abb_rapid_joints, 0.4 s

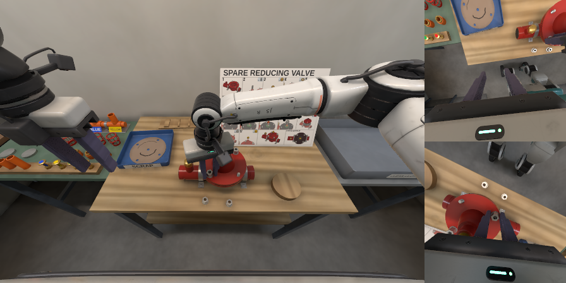R joints 95 11 -102 99 -87 79 71, 395 9 124, 0 0 -100, -27 96 0, 27. L joints 103 67 -79 128 -71 105 -117, 329 270 278, 0 0 -100, 0 -100 0, 55. Torso joints 394. Base. Head 0 48. Camera 149 0 561, 67 0 -74, 0 -100 0
T_ROB_R: MoveAbsJ [95.1,11.3,-101.8,98.7,-86.7,78.8,70.9], vmax, fine, tool0;
T_ROB_R: g_MoveTo 27.1;
T_ROB_L: MoveAbsJ [102.8,67.2,-78.5,127.8,-71.3,105.0,-116.6], vmax, fine, tool0;
T_ROB_L: g_MoveTo 54.8;
Set_torso [393.9];
Set_base [0.0,0.0,0.0];
Set_head [0.0,48.0];

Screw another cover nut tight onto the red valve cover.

T_ROB_R: MoveAbsJ [94.0,11.5,-100.8,98.7,-87.8,79.6,16.5], vmax, fine, tool0;
T_ROB_L: MoveAbsJ [102.7,67.3,-78.6,127.8,-71.4,104.9,-116.6], vmax, fine, tool0;
